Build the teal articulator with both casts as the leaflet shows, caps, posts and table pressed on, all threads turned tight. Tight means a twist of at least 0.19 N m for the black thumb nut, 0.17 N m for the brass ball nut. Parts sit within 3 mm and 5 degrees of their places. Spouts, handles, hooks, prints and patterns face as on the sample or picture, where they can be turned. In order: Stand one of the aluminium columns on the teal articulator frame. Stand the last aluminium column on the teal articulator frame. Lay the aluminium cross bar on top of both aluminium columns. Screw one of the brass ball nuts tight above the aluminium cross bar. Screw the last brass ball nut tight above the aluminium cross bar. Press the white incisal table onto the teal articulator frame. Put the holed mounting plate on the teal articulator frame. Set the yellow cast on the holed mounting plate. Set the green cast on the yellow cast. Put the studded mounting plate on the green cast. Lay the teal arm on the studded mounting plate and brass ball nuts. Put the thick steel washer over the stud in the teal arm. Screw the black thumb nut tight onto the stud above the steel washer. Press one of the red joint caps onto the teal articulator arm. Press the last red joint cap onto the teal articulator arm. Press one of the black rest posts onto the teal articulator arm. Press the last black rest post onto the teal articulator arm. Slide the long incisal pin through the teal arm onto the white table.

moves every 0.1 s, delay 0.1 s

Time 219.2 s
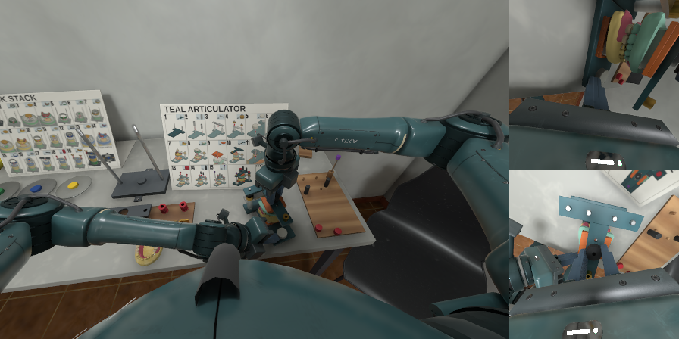C546 R516605323500600500575500566026e589548312 L517627307568566530561425526000e407571286 E492546

R500500500500558500500
R500500500500559500500
R500500500500559500500
R500500500500558500500
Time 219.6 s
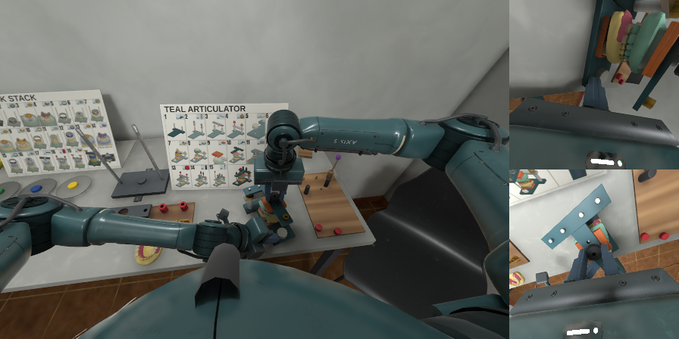C546 R516605323501600500599499489026e589549312 L517627307568566530561425526000e407571286 E492546

R500500500500558500500
R500500500500558500500
R500500500500558500500
R500500500500558500500
